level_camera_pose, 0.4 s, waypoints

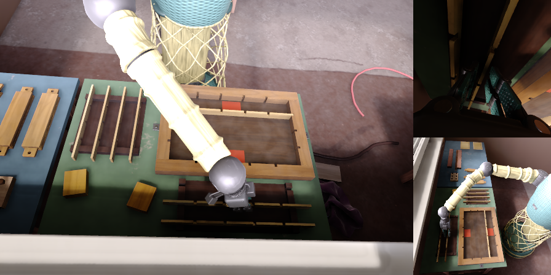R 195 797 246, 37 93 0, 0 0 100, 25. Camera 836, 9 86 51, 99 -10 0
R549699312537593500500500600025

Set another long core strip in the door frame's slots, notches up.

R549701312537593500500500600000
